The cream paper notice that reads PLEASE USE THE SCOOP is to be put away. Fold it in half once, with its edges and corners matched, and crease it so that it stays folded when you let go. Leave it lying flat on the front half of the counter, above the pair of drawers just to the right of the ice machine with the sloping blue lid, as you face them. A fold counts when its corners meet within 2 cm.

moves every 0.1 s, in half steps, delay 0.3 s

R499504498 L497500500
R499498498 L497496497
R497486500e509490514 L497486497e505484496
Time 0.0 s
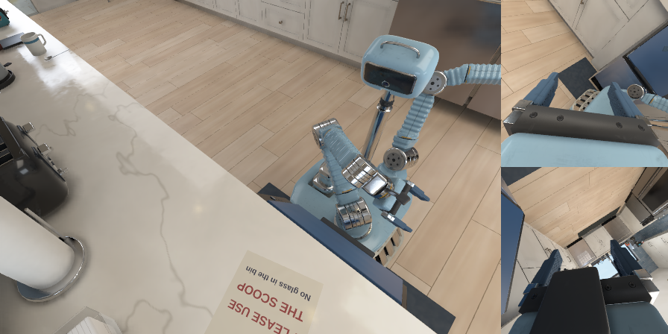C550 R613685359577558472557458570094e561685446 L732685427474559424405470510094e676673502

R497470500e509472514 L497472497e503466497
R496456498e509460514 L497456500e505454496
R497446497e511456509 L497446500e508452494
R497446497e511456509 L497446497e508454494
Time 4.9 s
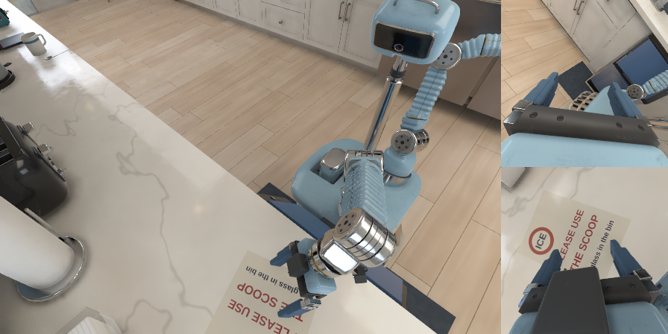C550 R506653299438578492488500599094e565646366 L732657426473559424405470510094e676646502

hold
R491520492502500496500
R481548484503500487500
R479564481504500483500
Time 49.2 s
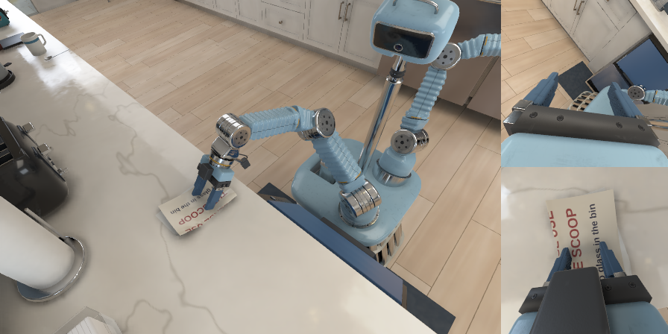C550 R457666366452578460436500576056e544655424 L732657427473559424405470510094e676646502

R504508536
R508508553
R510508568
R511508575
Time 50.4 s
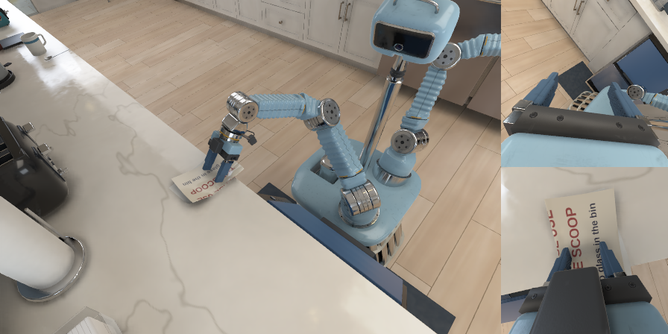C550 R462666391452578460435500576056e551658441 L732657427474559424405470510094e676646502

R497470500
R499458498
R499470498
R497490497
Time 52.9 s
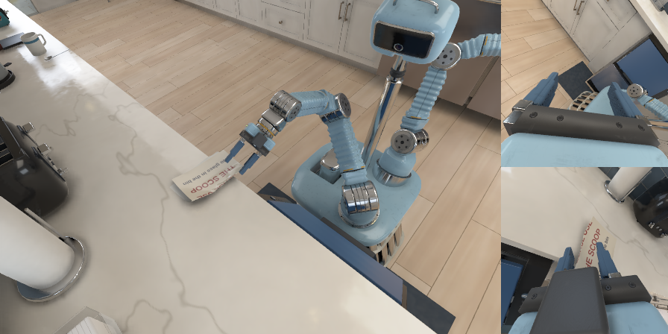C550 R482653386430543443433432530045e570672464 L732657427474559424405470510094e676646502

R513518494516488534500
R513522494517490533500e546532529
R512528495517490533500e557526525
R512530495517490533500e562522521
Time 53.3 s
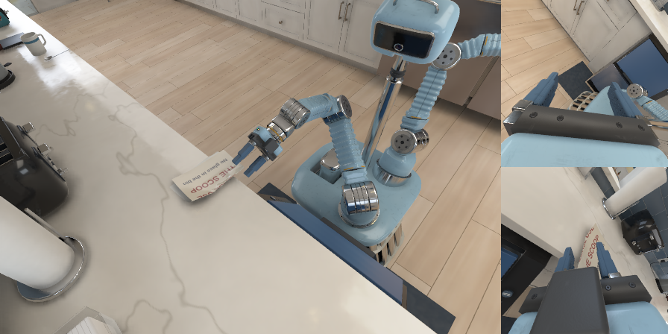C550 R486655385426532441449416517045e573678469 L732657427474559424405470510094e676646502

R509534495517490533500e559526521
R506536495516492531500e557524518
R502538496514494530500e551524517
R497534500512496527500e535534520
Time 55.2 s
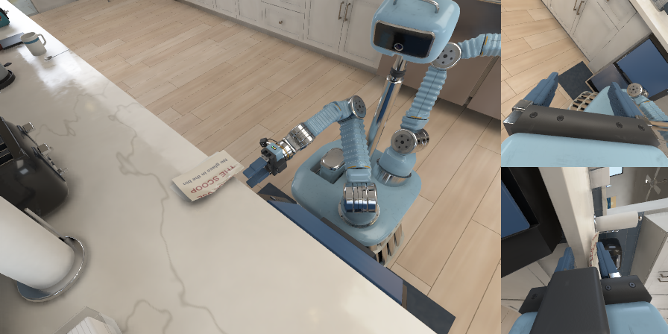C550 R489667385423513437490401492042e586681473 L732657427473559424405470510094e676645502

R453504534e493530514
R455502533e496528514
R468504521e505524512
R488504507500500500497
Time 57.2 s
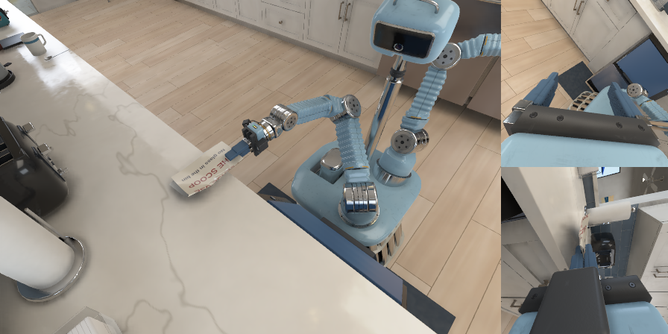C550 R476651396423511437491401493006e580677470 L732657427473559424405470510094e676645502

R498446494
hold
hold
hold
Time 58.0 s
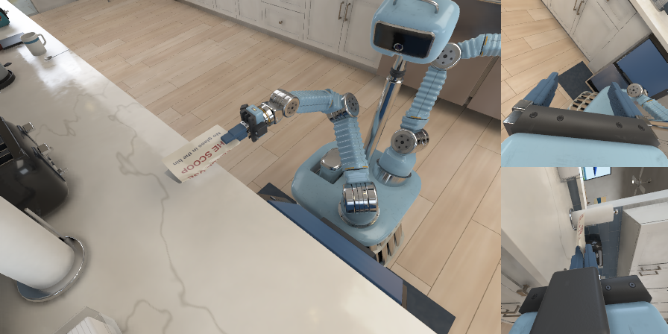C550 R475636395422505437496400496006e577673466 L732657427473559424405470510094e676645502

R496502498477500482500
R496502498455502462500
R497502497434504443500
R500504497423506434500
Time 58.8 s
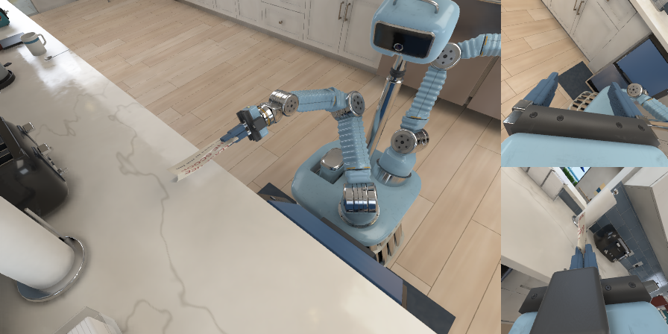C550 R475636395423505437455425549006e582668463 L732657427474559424405470510094e676645502

R497502500410506424500e525504505
R497504500410506424500e519510510
R499504498411506426500e517512511
R497504497411506426500e519512510
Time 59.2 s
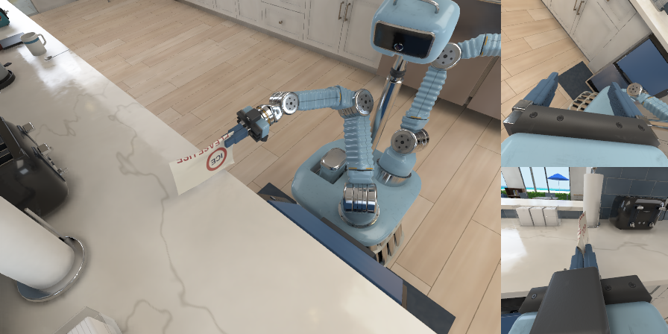C550 R475636395423505437437498577006e586663459 L732657427474559424405470510094e676645502

R497504497411506426500e517512511
R499504498411506426500e517512511
R499502498417506429500e519512513
R499502498426506437500e519510510
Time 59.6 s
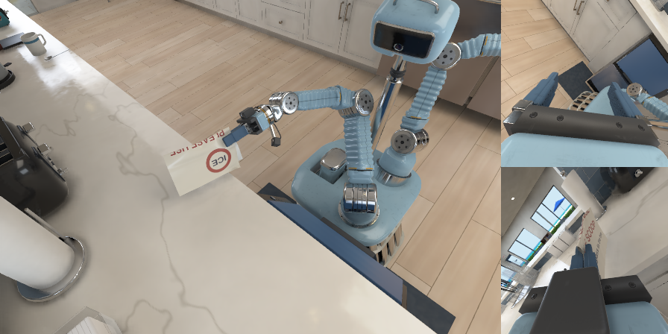C550 R475636395423505437463577552006e586663459 L732657427473559424405470510094e676646502

R497504497444504453500e517512511
R497512497462502467500
R499548498480498483500e515540537
R502588499492492494500e512564555
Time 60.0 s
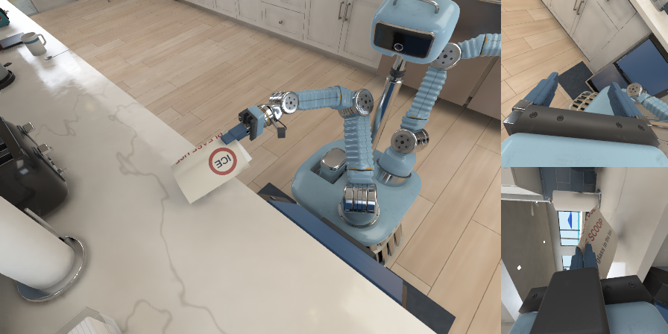C550 R475636395423506437497599513006e586663459 L732657427473559424405470510094e676645502

R503604500497490500500e512574561
R502596499500492500500e513568549
R502580499502494499500
R500566497
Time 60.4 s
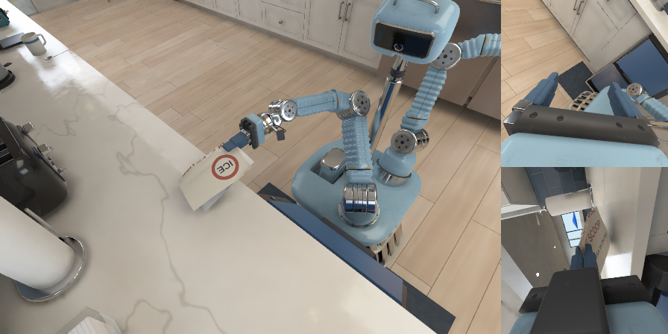C550 R476650396426505433504600503006e585672466 L732657427473559424405470510094e676645502

R499548498
R499538498
R499522498
hold
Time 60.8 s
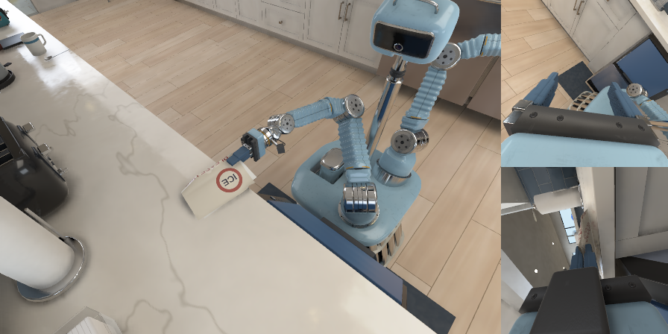C550 R476663396427505432504600504006e584679471 L732657427473559424405470510094e676646502

hold
hold
hold
hold
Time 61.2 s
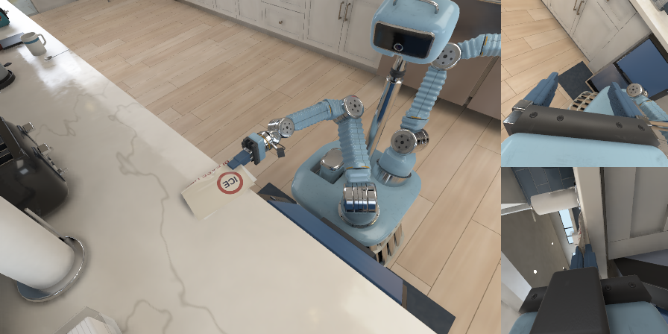C550 R476665396427505432504600504006e584680472 L732657427473559424405470510094e676646502

R497504500
hold
hold
R499502498
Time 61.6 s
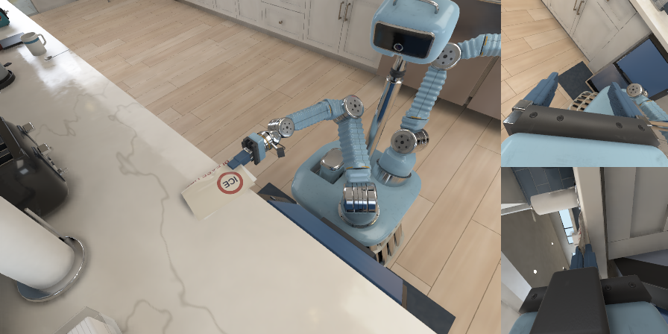C550 R476665396427505432504600504006e584680472 L732657427473559424405470510094e676646502

hold
hold
hold
hold
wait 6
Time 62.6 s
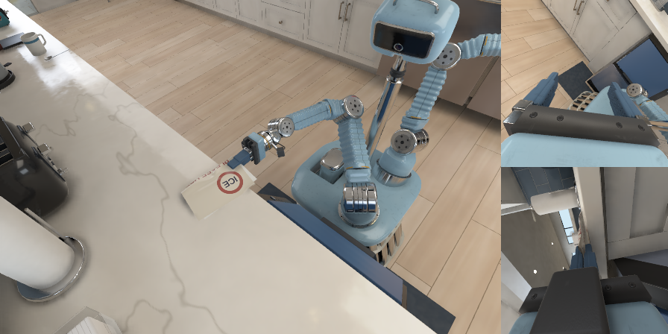C550 R476665396427505432504600504006e584680472 L732657427473559424405470510094e676646502

hold
hold
hold
hold
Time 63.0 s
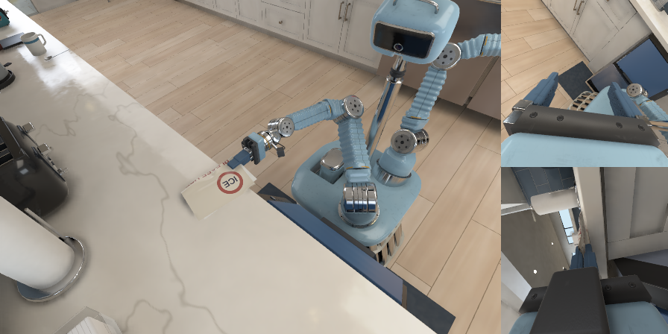C550 R476665396427505432504600504006e584680472 L732657427473559424405470510094e676646502

hold
hold
hold
hold
hold
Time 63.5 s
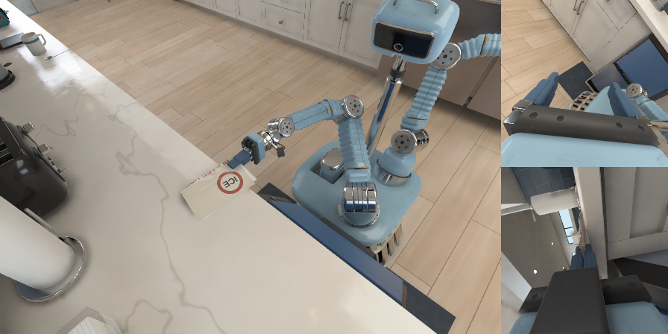C550 R476665396427505432504600504006e584680472 L732657427473559424405470510094e676646502

hold
hold
hold
hold
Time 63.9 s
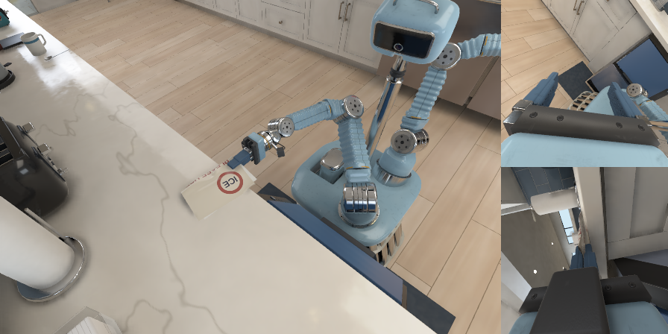C550 R476665396427505432504600504006e584680472 L732657427473559424405470510094e676646502

hold
hold
hold
hold
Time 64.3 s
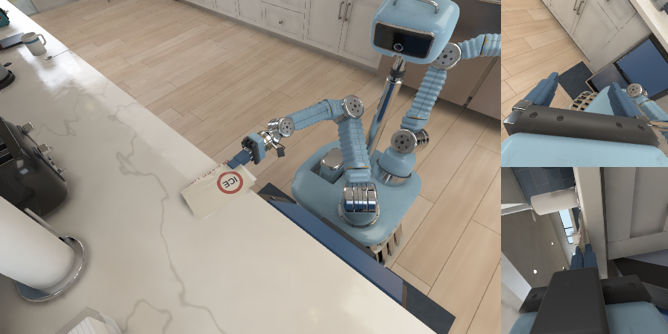C550 R476665396427505432504600504006e584680472 L732657427473559424405470510094e676646502

hold
hold
hold
hold
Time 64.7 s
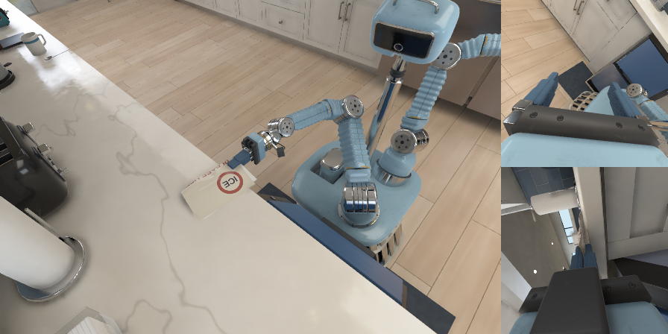C550 R476665396427505432504600504006e584680472 L732657427473559424405470510094e676646502

hold
hold
hold
hold
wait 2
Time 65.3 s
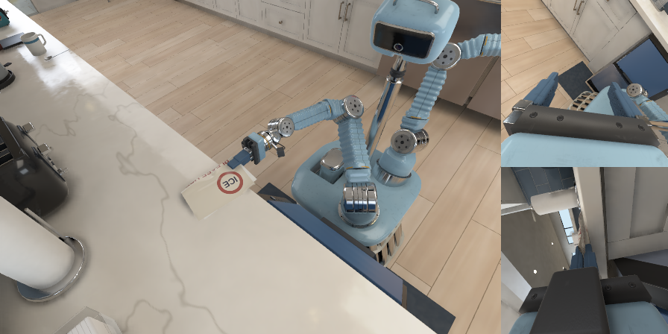C550 R476665396427505432504600504006e584680472 L732657427473559424405470510094e676646502

R499508498
R499510498500500500532
R497510497
R497506497
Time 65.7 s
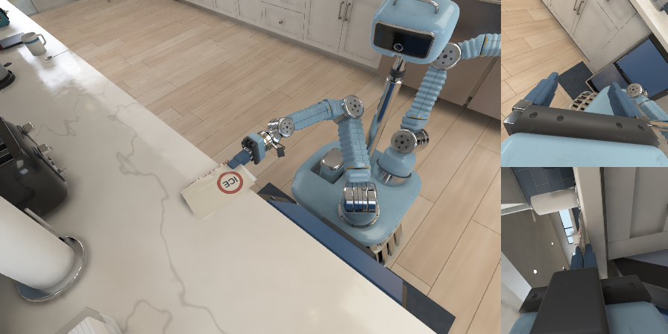C550 R476665396427505432504600504006e584680472 L732657427473559424405470510094e676646502

hold
hold
hold
R494502502
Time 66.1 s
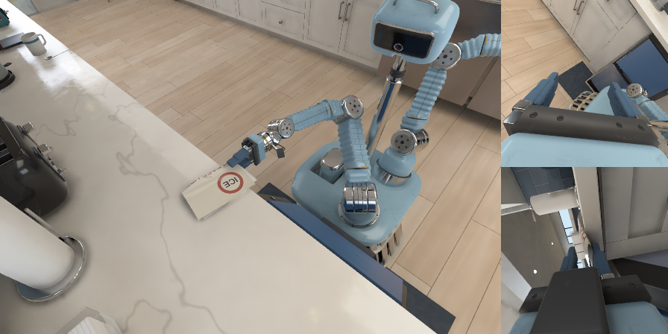C550 R476666396427505432504600504038e584681472 L732657427473559424405470510094e676646502

R471502527
R447504552
R440504559
R451504547
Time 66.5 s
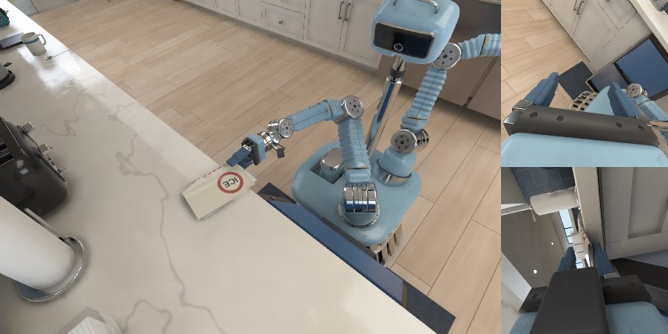C550 R476666397427505432504600504038e583682472 L732657427473559424405470510094e676646502

R472498526506500500500
R488492510511500504503e516492500
R497484500522498508500e519476492
R497476497530496511500
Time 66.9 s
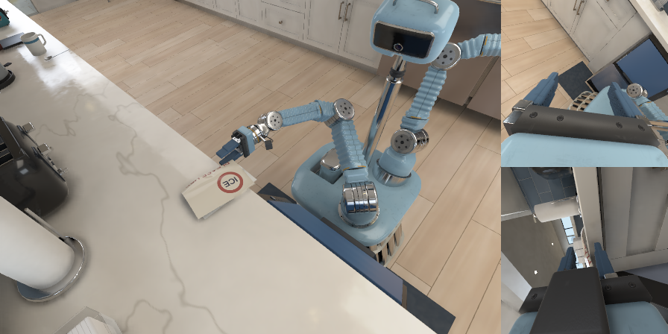C550 R465666407428506431504600504038e576687474 L731657427473559424405470510094e676646502

R498472494536494512500
R498472494537494513503
R496476495539494512500
R497476497539494512500
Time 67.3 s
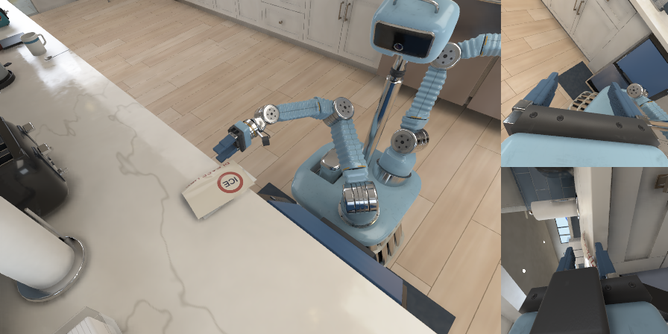C550 R465662408428513431498598520041e575680471 L732657427474559424405470510094e676645502

R496480495536494512500
R496486493536492512503
R497488484536490509500
R499490480538488508500
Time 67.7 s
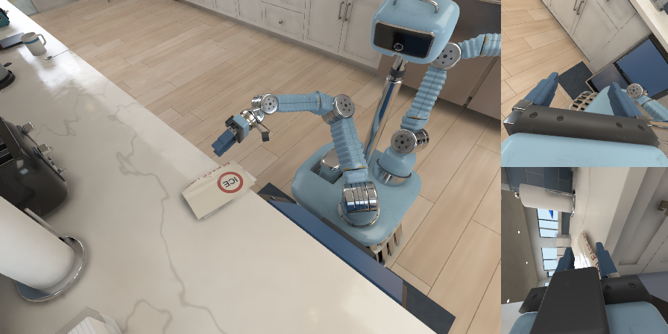C550 R465656408430525433489588545044e572673466 L732657427474559424405470510094e676645502

R500492472538486508500
R501492467538486508504
R503494461536486506500
R503496461535484507500
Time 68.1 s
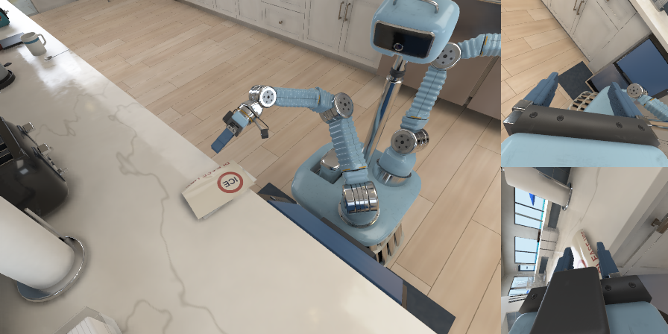C550 R465653405433538436479573565047e568668460 L732657427473559424405470510094e676645502

R503500461536482506500
R503504463536484506503
R503508461535484504500
R503510461534482506500
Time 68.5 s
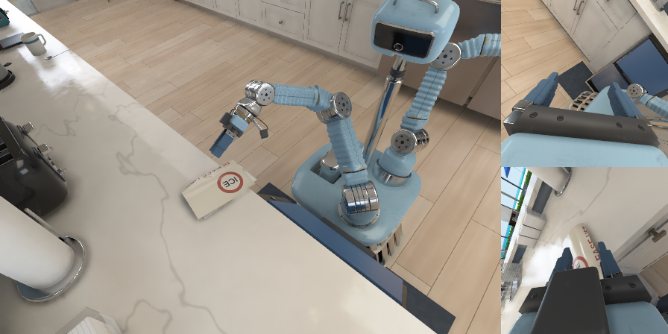C550 R465652398438550440468554578051e563662453 L732657427473559424405470510094e676645502

R503512461534482506500
R505516459535480504500
R504520458535480504500
R504522458532480504503
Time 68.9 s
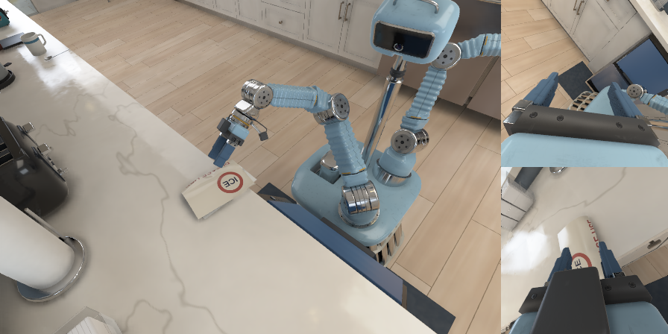C550 R466653389443563448455529585054e560658445 L732657427473559424405470510094e676645502

R504524455532480504500
R505524456531480503500
R504518471521486500500
hold
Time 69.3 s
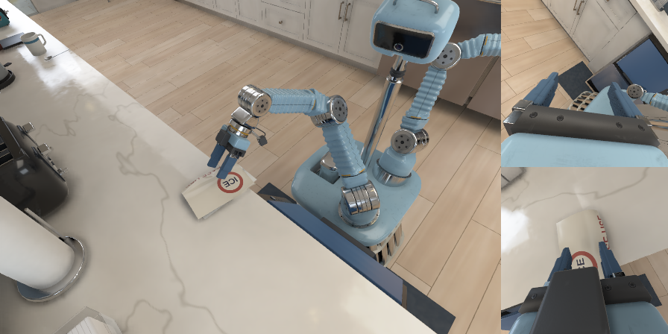C550 R468656382447572455444511583057e556654438 L732657427473559424405470510094e676645502

hold
R496504498500500500500
R496504498
hold
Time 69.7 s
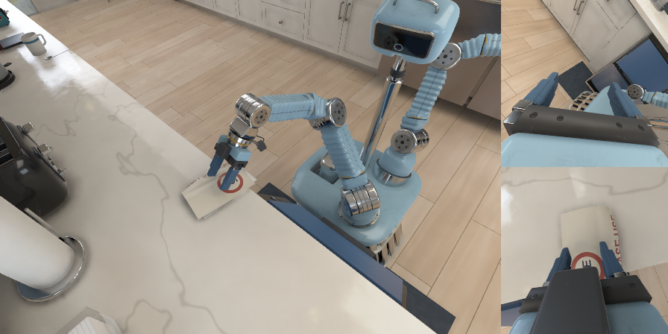C550 R468658377450577460438500579057e554653435 L732657427473559424405470510094e676645502

hold
R506516508497500503500
R513530515497500505500
R512536514497500505500
R505534503
R499528498
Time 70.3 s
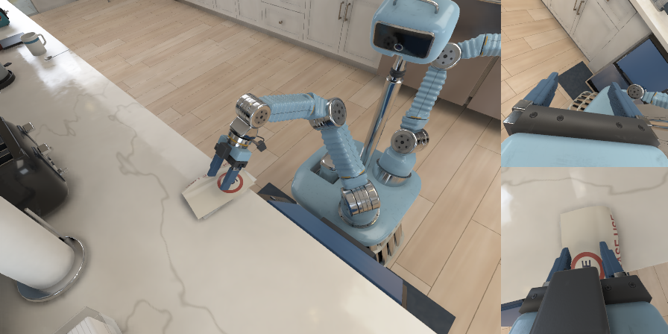C550 R469660378449576460438500578057e557654438 L732657427474559424405470510094e676645502

R499518498
R497510500
R494508500500500500497
R477508498502500499509e499510511
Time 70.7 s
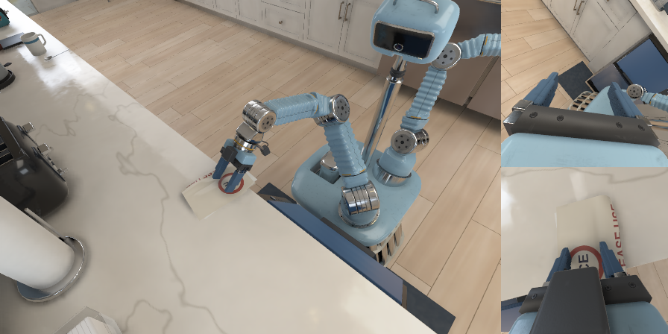C550 R471666380447574459438500578057e559655442 L732657427474559424405470510094e676645502

R461508497
R439508496
R426508497
R415508496500500500500
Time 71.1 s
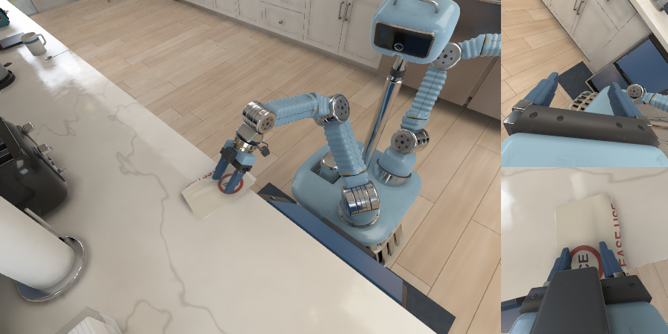C550 R467666380447574459438500578056e556656441 L732657427473559424405470510094e676646502

R414508497
R421508496
R436508496
R456508498
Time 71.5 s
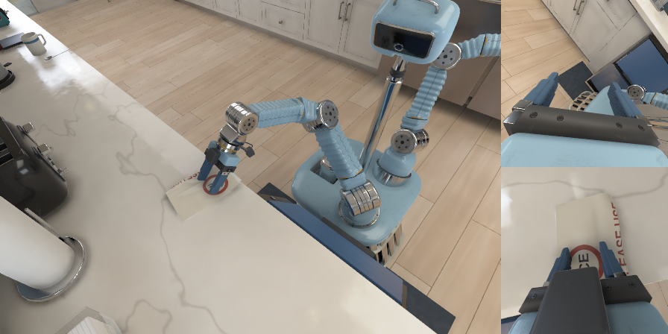C550 R455666379448574458438500578056e544659434 L732657427473559424405470510094e676646502

R475506498
R486504499
R492498496
R496480498
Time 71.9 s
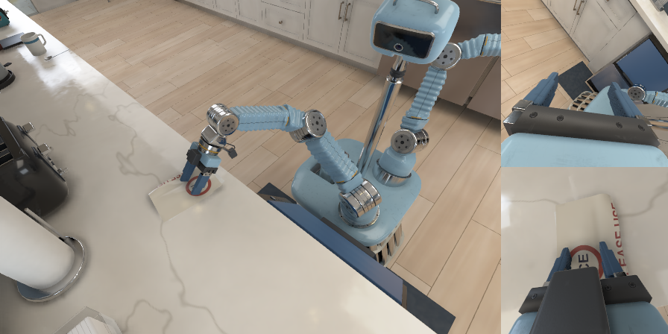C550 R444666379448574458438500578056e537661428 L732657427473559424405470510094e676646502

R497464500
R500466503
R502480509500498500503
R512490527498492501500
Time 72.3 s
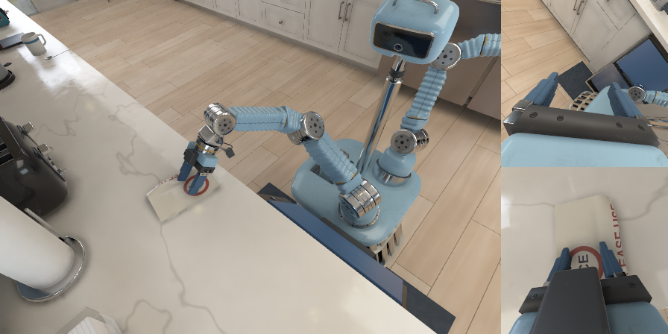C550 R444663379448574459438500578056e536661425 L731657427473559424405470510094e676646502

R521494550495486504500
R533498574494480505500
R539500580495478504500
R526500556497484503500
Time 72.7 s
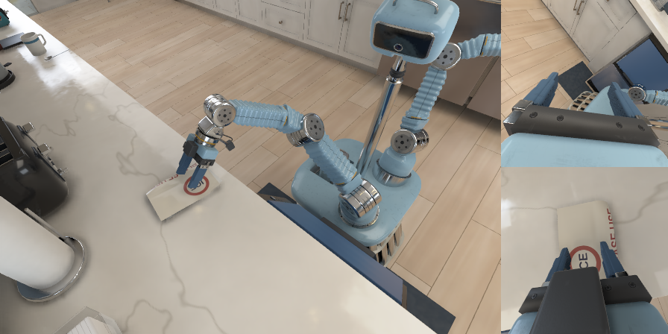C550 R446658385449573455434500575059e537661428 L732657427473559424405470510094e676646502

R511502522
hold
hold
hold
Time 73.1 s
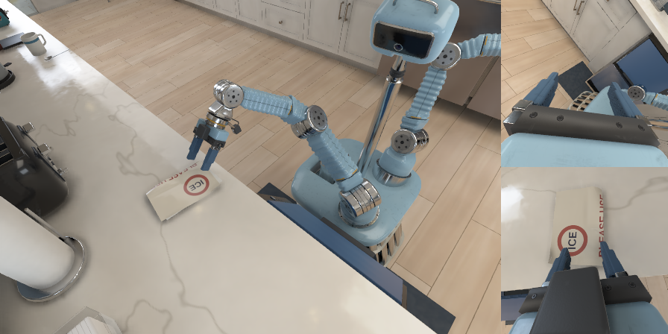C550 R452658396452571448427500568059e541664438 L732657427474559424405470510094e676646502

R510510494501496502504
R524518491504494505505
R526520491505492506500
R520520493505494503500
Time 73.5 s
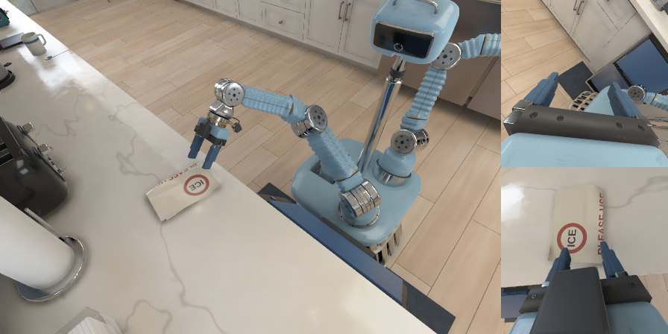C550 R454659396452571448426499567064e542664439 L731657427474559424405470510094e676646502

R510520494
R505520496500498500500
R500518497
R499518498
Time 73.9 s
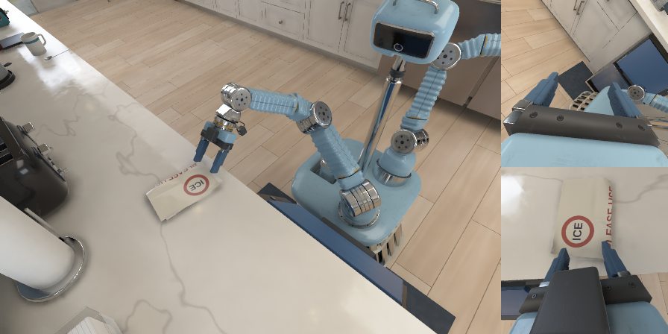C550 R458662395452571448424495564064e546664444 L732657427474559424405470510094e676646502

R497518500
R497518500
hold
R499508498
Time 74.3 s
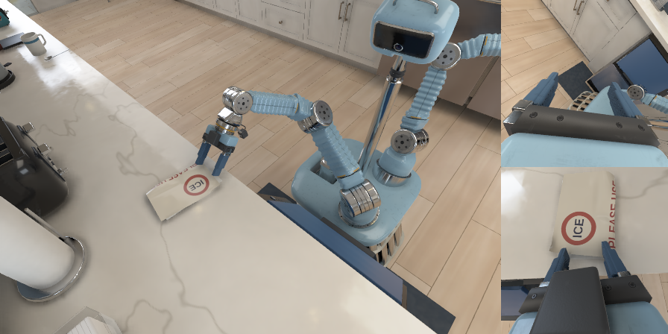C550 R458665394452571448423495564064e547665446 L732657427474559424405470510094e676646502

R497508497
hold
hold
R496508498502500499503
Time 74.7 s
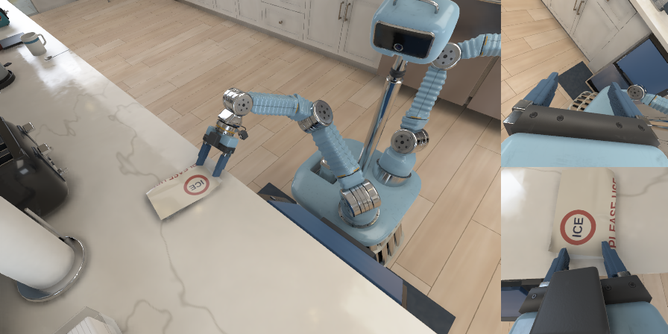C550 R458665395452570447423496564064e547666447 L732657427473559424405470510094e676645502

R496508498502500499506
R494508500
R494508500503500500503
hold
